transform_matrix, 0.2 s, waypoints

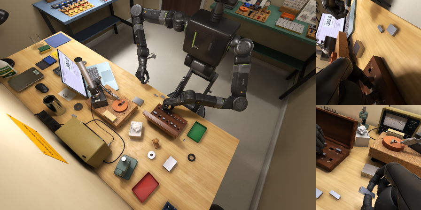R 377 -234 856, -2 43 -90, 99 13 4, 1, tips 17 35 106, 19 56 108, 6 45 63, -10 42 56, -22 42 51. L 462 9 806, 45 -2 -89, -3 100 -4, 2, tips 15 -33 124, 16 -56 126, 7 -45 66, -10 -42 59, -22 -40 53. Base. Camera 943 254 1712, -45 -30 -84, -60 80 4
right matrix: -0.133 0.991 -0.016 0.377 0.894 0.127 0.431 -0.234 0.429 0.043 -0.902 0.856; gripper: 0.001; thumb: 0.017 0.035 0.106; index: 0.019 0.056 0.108; middle: 0.006 0.045 0.063; ring: -0.010 0.042 0.056; little: -0.022 0.042 0.051
left matrix: -0.893 -0.030 0.449 0.462 -0.042 0.999 -0.019 0.009 -0.448 -0.036 -0.893 0.806; gripper: 0.002; thumb: 0.015 -0.033 0.124; index: 0.016 -0.056 0.126; middle: 0.007 -0.045 0.066; ring: -0.010 -0.042 0.059; little: -0.022 -0.040 0.053
base: 0.000 0.000 0.000

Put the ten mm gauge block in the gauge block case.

right matrix: -0.059 0.998 -0.022 0.379 0.813 0.061 0.579 -0.197 0.579 0.016 -0.815 0.869; gripper: 0.000; thumb: 0.019 0.039 0.104; index: 0.020 0.049 0.104; middle: 0.006 0.044 0.063; little: -0.021 0.041 0.051
left matrix: -0.893 -0.030 0.449 0.461 -0.046 0.999 -0.025 0.009 -0.448 -0.043 -0.893 0.807; gripper: 0.006; thumb: 0.016 -0.031 0.124; index: 0.016 -0.060 0.126; middle: 0.007 -0.045 0.067; little: -0.021 -0.040 0.054
